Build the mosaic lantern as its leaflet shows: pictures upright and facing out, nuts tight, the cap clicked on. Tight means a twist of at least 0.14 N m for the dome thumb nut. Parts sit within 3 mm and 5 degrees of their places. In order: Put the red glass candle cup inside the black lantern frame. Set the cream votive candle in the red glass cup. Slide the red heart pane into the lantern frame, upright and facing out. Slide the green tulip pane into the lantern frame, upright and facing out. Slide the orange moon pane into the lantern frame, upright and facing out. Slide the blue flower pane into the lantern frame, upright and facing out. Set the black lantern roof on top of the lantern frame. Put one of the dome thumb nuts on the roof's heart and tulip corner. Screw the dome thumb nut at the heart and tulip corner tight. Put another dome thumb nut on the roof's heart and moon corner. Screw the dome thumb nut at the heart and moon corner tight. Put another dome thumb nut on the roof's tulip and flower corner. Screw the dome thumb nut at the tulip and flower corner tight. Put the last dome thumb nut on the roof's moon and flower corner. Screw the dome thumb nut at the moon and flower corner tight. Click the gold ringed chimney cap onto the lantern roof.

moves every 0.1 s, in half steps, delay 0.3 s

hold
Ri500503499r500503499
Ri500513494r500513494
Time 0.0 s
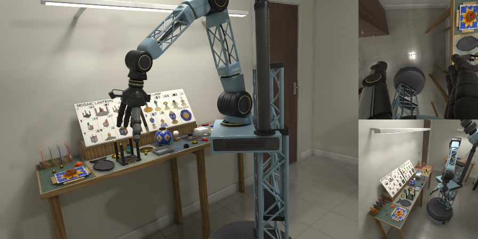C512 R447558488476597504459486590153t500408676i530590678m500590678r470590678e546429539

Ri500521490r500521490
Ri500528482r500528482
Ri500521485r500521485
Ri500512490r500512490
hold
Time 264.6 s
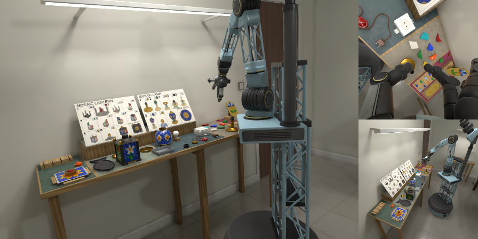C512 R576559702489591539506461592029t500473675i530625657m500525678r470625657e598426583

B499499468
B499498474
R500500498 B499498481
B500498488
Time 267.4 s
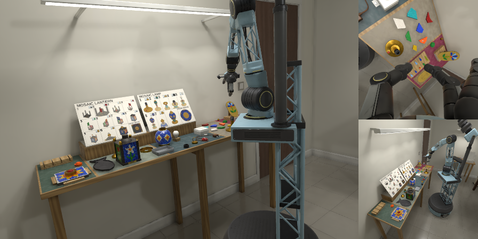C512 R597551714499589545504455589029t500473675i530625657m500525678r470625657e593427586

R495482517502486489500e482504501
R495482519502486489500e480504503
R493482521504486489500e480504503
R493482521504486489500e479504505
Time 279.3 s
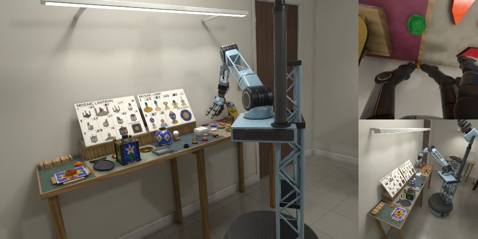C512 R583609798480594528422502437012t500481676i530602672m500516678r470612668e594480684

R470458387498488498500
R470466385496486501500
R467472384496484501500e502442425
R465476382498484500500
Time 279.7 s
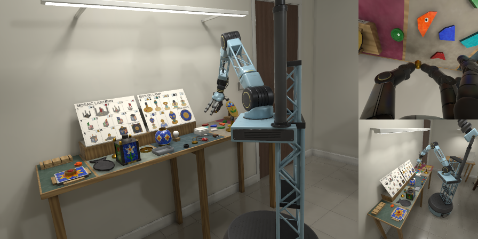C512 R577597775478594527427503432012t500481676i530602672m500516678r470612668e594461668

R461480383498484498500
R459484385498482498500
R452486388496478499500
R446486389495476497500
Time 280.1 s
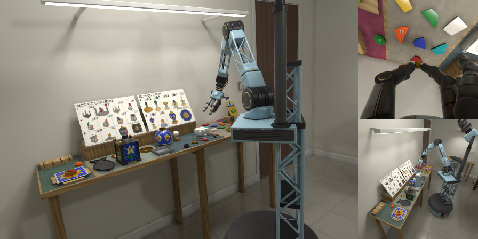C512 R570591750476594524435503424012t500481676i530602672m500516678r470612668e595448651

R440486392497476496500
R436486393497476496500
R435486395497474496500
R431488400497472496500
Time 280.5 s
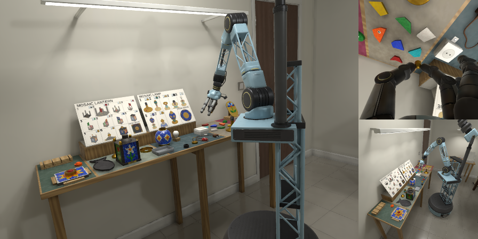C512 R559588726474595519448503415012t500481676i530602672m500516678r470612668e595439636

R427490400497472496500e482484450
R424490403497472496500
R422490403497472496500
R422490407495472497500
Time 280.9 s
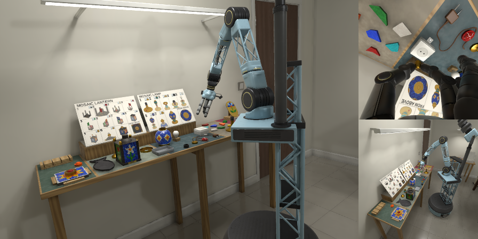C512 R545585704474595514465504406012t500481676i530602672m500516678r470612668e594434623

R420490407495470497500
R418490408498470498500
R418490408498468498500
R417490410498468498500
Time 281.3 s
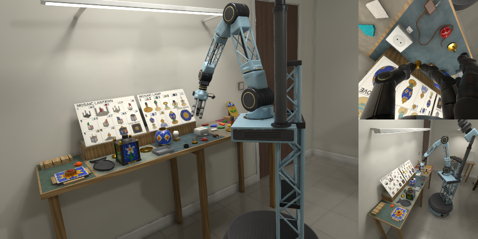C512 R528583683474596507486503401012t500481676i530602672m500516678r470612668e591431613

R415492412496468499500
R413492413496468501500
R413492413496468501500
R415492412496468501500
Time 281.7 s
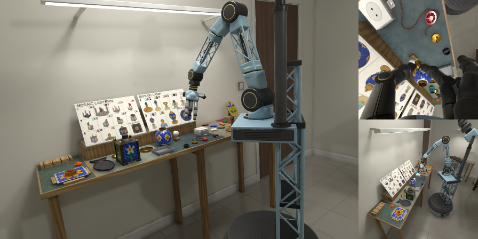C512 R510581663476597500509502400012t500481676i530602672m500516678r470612668e588430608

R413494413496468503500
R413494413496468503500
R413494415496468503500
R411494415497468505500
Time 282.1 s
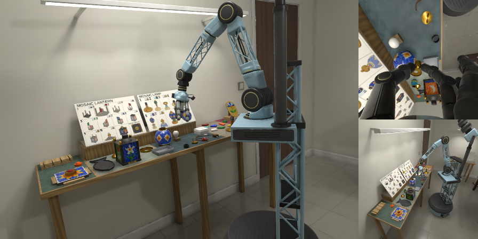C512 R492579644477597492533500406012t500481676i530602672m500516678r470612668e582431608

R413494415497470505500
R413494413497468505500
R413496413497468505500e444522505
R411496415497468507500
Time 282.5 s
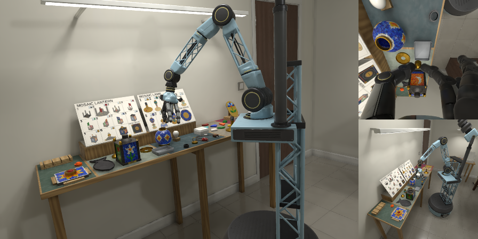C512 R473578625478596485554499416012t500481676i530602672m500516678r470612668e573434610

R411496413497468507500
R413500415495468507500
R414506419495468507500
R422522427497470505500
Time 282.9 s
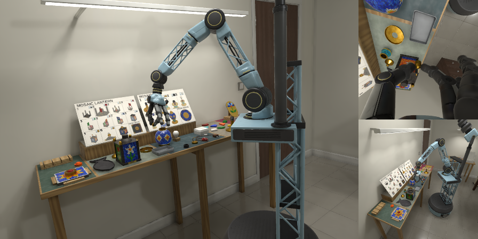C512 R454577606480596478573500432012t500481676i530602672m500516678r470612668e561439611

R434538442499474504500e431554537
R460546466498484502500e451550548
R484540488498492502500e471532535
R497522496e488514516
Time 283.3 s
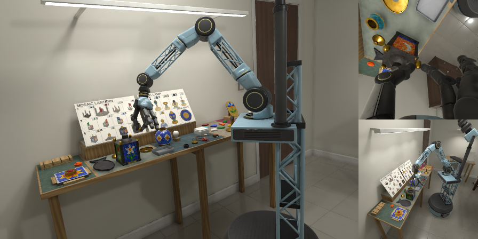C512 R436580589483594472587501451012t500481676i530602672m500516678r470612668e546448614

hold
hold
hold
hold
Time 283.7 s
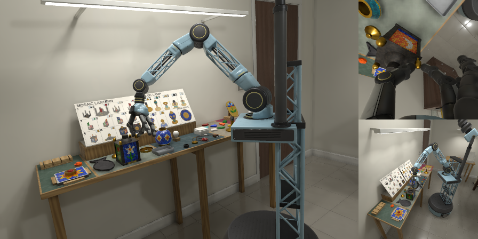C512 R432587586484594470590501456012t500481676i530602672m500516678r470612668e538455620

hold
R500508498
R500514498e494510513
R500518498e493514521
R500516502e493512519
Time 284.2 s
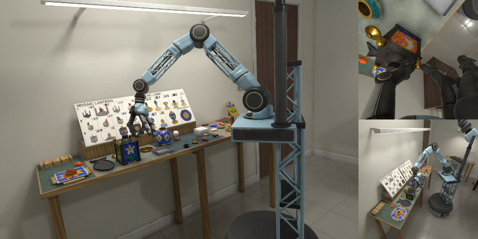C512 R432587586484594470590501456012t500481676i530602672m500516678r470612668e538455621

R500510500
hold
hold
R500502498504526497500
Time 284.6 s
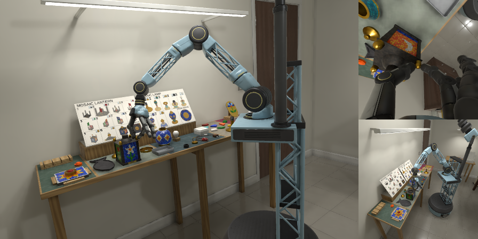C512 R432591586484594470590501456012t500481676i530602672m500516678r470612668e536458624

R501502496507552495500
R501502494509562492500
R499502494506564489500
R499502496506564489500
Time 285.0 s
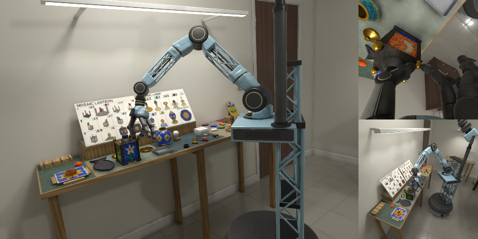C512 R432591586483594472586501449012t500481676i530602672m500516678r470612667e536456622

R499502496506566487500
R497502496504572485500
R497504496499580482500
R497502496497586482500e479510432
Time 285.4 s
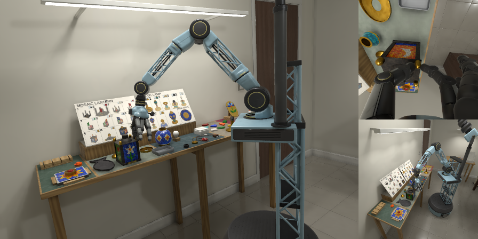C512 R432591585480597486554499416012t500480676i530602672m500515678r470612667e536451605

R498504498493592481500
R498504498489596483500
R500504500488600488500
R500504498488600490500e489508459
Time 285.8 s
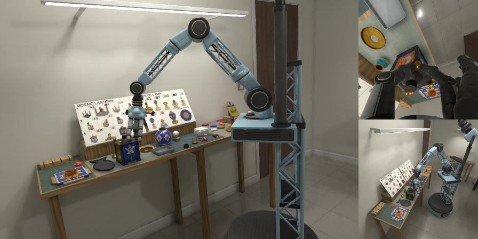C512 R432591585487599496499496400012t500480676i530602672m500515678r470612667e533451590

R500504498491598493500
R499504496496592499500
R501504496500590500500
R499504494500590500500
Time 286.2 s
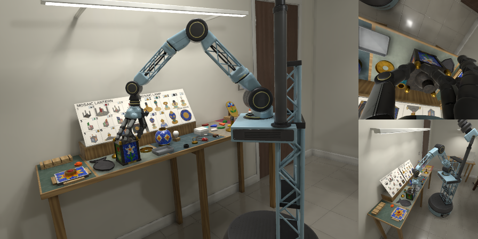C512 R432591586493600495432492428012t500480676i530602672m500515678r470612667e530454582

R499504494500590500500
R499502496500588500500
R499504496500588500500e494514438
R497504496500590500500
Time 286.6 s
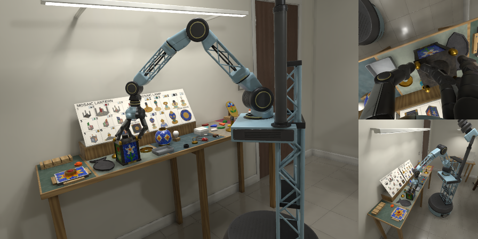C512 R432591586492600499401492488012t500480676i530602672m500515678r470612667e530454572

R497502496500590500500
R497502496500588500500
R497504496500590500500
R497502496500592500500
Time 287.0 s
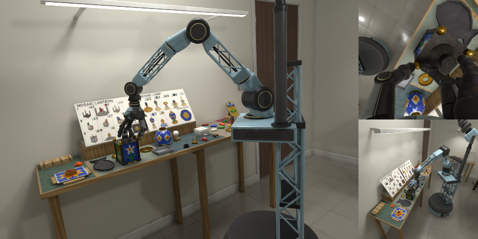C512 R432591586493600504415492552012t500480676i530602672m500515678r470612667e529456560

R498502498502592500500e487536443
R496504499500592500500
R496504499498594500500
R498504500496598501500
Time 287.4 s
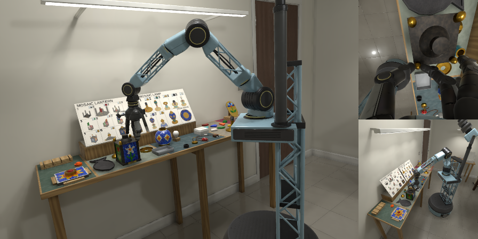C512 R432591586498600507466492594012t500480676i530602672m500516678r470612667e528461550

R498504500494600503500
R498504500495600505500e489526469
R500504502495600505500
R500506500495600507500
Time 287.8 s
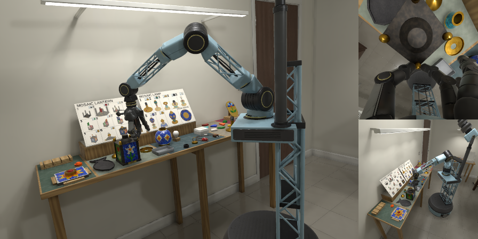C512 R432591586503600506535493593012t500481676i530602672m500516678r470612667e525468541

R500506500497598507500
R500506500499596504500e498530460
R500506498499592504500
R500506498498586502500
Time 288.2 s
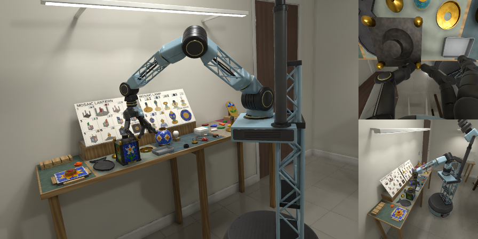C512 R432591586501600501590498545012t500481676i530602672m500516678r470612667e523472535

R500504500500568500500
R500504500500524500500e496518485
R500504500500478500500t500504499m500495499
R500502502500440498500t500501500m500499500
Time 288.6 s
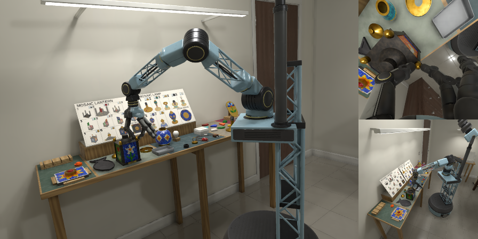C512 R432591585499600500597501478012t500480676i530602672m500516678r470612667e523478527

R500498502500418498500t500499500m500501500
R500494502500408498500
R498492502501404496500t500499500m500501500
R498492500503402493500t500499500e501478530
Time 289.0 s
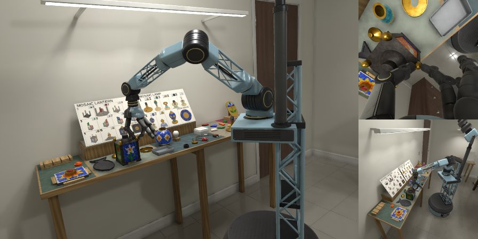C512 R432591586499600500599501486013t500480676i530602672m500516678r470612667e523478528

R498494498505400493500t500496500m500503500e502482524
R500496498505400495500t500497500i500506497m500504500r500504497
R500498500506400497500i500514492r500507494
R500498500506402497500i500517489r500506495
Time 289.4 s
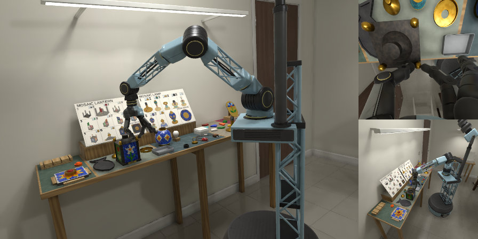C512 R432590586502600501584497554015t500479676i530602672m500517678r470612667e524472536

R500498500504406499500i500515490r500505496
R500498500502408500500i500510492r500506495e517472530
R500498502502408500500
R502500500500410500500i500503497r500505496
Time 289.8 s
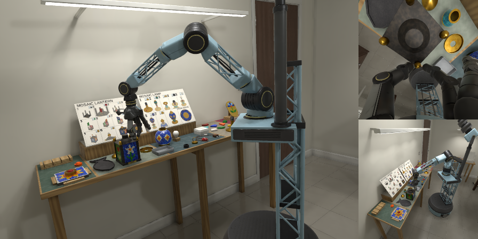C512 R432590586503600507524492597022t500476676i530614666m500521678r470615665e525467542

R500500500500412500500r500505496
R500498502500412502500i500501499r500505496
R502500500498410500500r500505495
R502498500498412500500
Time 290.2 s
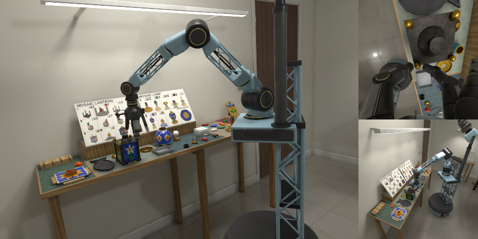C512 R431590586497600508456492589022t500476676i530623658m500521678r470618663e528461550

R500500502500414500500
R500500500500414500500e503488546
R500500500500414500500
R500500502498414500500
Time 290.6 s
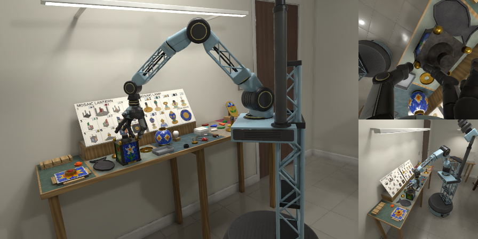C512 R431590586493600504410492542022t500476676i530624657m500521678r470623658e531455562

R500498502498414500500
R500498502500414500500
R500500500500412500500
R500500500500412498500e492506542
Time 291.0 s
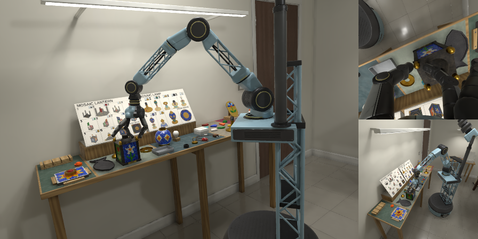C512 R431590585492600498403492478022t500476676i530624657m500521678r470625657e531453573

R500500502500412498500
R500500500500410500500
R500502502502406500500
R500502500504404499500
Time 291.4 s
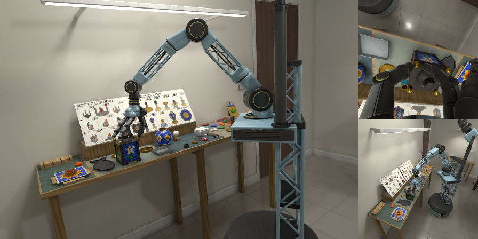C512 R432589585495600494437492423022t500476676i530624657m500521678r470625657e530454583

R500502498506402499500
R502502498508400501500e494506515
R502500500509400503500
R502500500507400505500
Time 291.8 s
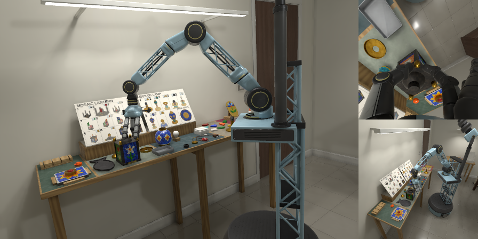C512 R432590585500600493502493400022t500476676i530624657m500521678r470625657e528456591

R500502502505400505500
R502506502503402504500
R502508500500410502500t500504499m500497500
R500510500500426500500t500506499m500495500
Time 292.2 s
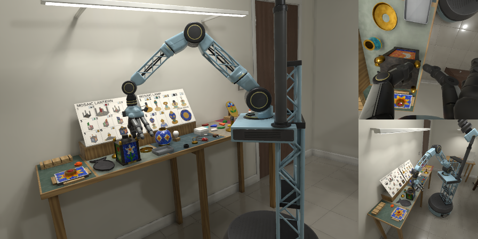C512 R432590585501600499571499429022t500476676i530624657m500521678r470625657e528456596

R500508502500448500500
R500504500500476500500t500502500m500495500
Rm500498499
Rt500504498i500495504m500493497r500496504
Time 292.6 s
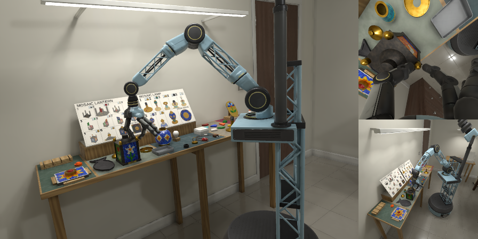C512 R432591585499600500599501489018t500478676i530624657m500519678r470625657e528458604

Ri500493506r500493506
R500502500498512500500t500505498i500493506m500493497r500493506
R500502498498544500500i500492506m500493498r500492506
R500500498500572500500i500492506r500492506
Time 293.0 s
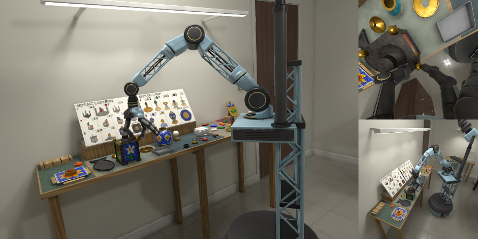C512 R432592585499600500600501499015t500479676i530624657m500517678r470624657e527458605

R500500498500588498500i500492506r500492506
R500500498497594496500i500492505r500492505
R500500500497598494500i500492505r500492505
R500500500495602495500
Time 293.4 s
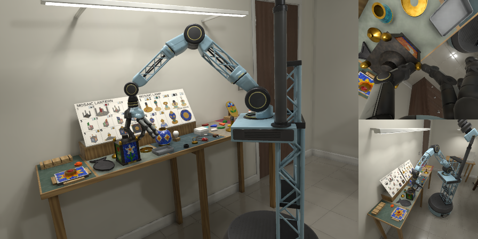C512 R432592585499600500595501470014t500480675i530614665m500517678r470615664e528458602

R500500500493604495500i500496503r500495503
R500498502491604497500
R502498500492602499500
R502498500494598501500
